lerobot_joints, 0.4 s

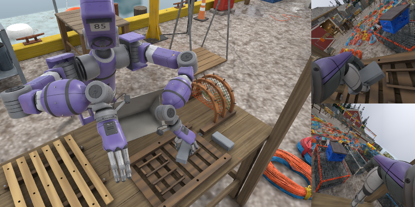R joints 140 49 -93 97 58 -80 65, 633 -243 385, 25 -10 -96, 93 -26 27, 96, tips 15 -12 123, 21 106 124, 4 106 125, -13 107 122. L joints 125 24 -113 95 60 -83 109, 581 108 130, -3 4 -100, -84 -54 0, 44, tips 13 -17 124, 23 -76 126, 6 -76 125, -10 -43 56. Torso joints 411. Base. Camera 1006 -425 962, -59 49 -64, 62 78 2
{"right_j1.pos": 139.9, "right_j2.pos": 48.8, "right_j3.pos": -92.7, "right_j4.pos": 97.4, "right_j5.pos": 58.4, "right_j6.pos": -79.6, "right_j7.pos": 64.5, "right_grip.pos": 100, "right_thumb_x.pos": 15.1, "right_thumb_y.pos": -12.1, "right_thumb_z.pos": 123.1, "right_index_x.pos": 21.1, "right_index_y.pos": 105.7, "right_index_z.pos": 124.2, "right_middle_x.pos": 4.0, "right_middle_y.pos": 106.4, "right_middle_z.pos": 125.3, "right_ring_x.pos": -12.5, "right_ring_y.pos": 106.7, "right_ring_z.pos": 121.6, "left_j1.pos": 125.3, "left_j2.pos": 24.4, "left_j3.pos": -112.6, "left_j4.pos": 95.1, "left_j5.pos": 59.6, "left_j6.pos": -83.1, "left_j7.pos": 109.0, "left_grip.pos": 46, "left_thumb_x.pos": 13.5, "left_thumb_y.pos": -17.0, "left_thumb_z.pos": 124.3, "left_index_x.pos": 23.2, "left_index_y.pos": -76.0, "left_index_z.pos": 125.7, "left_middle_x.pos": 5.9, "left_middle_y.pos": -76.4, "left_middle_z.pos": 125.3, "left_ring_x.pos": -10.0, "left_ring_y.pos": -42.9, "left_ring_z.pos": 55.8, "t1.pos": 410.9, "forward.pos": 0.0, "left.pos": 0.0, "turn_left.pos": 0.0}

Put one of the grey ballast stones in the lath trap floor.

{"right_j1.pos": 139.9, "right_j2.pos": 48.9, "right_j3.pos": -92.7, "right_j4.pos": 97.5, "right_j5.pos": 58.4, "right_j6.pos": -79.6, "right_j7.pos": 64.5, "right_grip.pos": 100, "right_thumb_x.pos": 14.9, "right_thumb_y.pos": -12.0, "right_thumb_z.pos": 123.1, "right_index_x.pos": 21.1, "right_index_y.pos": 105.6, "right_index_z.pos": 124.3, "right_middle_x.pos": 3.9, "right_middle_y.pos": 106.3, "right_middle_z.pos": 125.3, "right_ring_x.pos": -12.6, "right_ring_y.pos": 106.7, "right_ring_z.pos": 121.6, "left_j1.pos": 125.7, "left_j2.pos": 21.2, "left_j3.pos": -113.0, "left_j4.pos": 105.7, "left_j5.pos": 55.5, "left_j6.pos": -80.8, "left_j7.pos": 108.3, "left_grip.pos": 31, "left_thumb_x.pos": 15.8, "left_thumb_y.pos": -43.8, "left_thumb_z.pos": 118.0, "left_index_x.pos": 22.8, "left_index_y.pos": -61.8, "left_index_z.pos": 122.3, "left_middle_x.pos": 5.6, "left_middle_y.pos": -62.8, "left_middle_z.pos": 121.3, "left_ring_x.pos": -10.0, "left_ring_y.pos": -43.0, "left_ring_z.pos": 55.9, "t1.pos": 411.0, "forward.pos": 0.0, "left.pos": 0.1, "turn_left.pos": 0.0}
